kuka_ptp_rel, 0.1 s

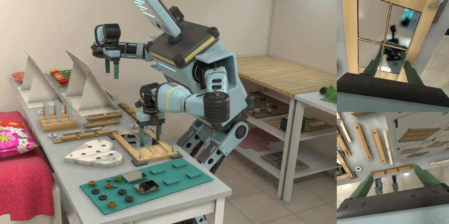R joints 121 40 -59 124 -75 115 -93, 397 -171 213, 0 0 -100, 0 -100 0, 110. L joints 111 63 -85 134 81 -89 -20, 385 255 29, 0 0 -100, -100 1 0, 62. Torso joints 308. Base. Camera 1070 1692 727, -44 -83 -34, -89 46 3

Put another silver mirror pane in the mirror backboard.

L: PTP_REL {A1 0.91, A2 0.04, A3 0.86, A4 0.25, A5 1.45, A6 -0.95, A7 0.12}
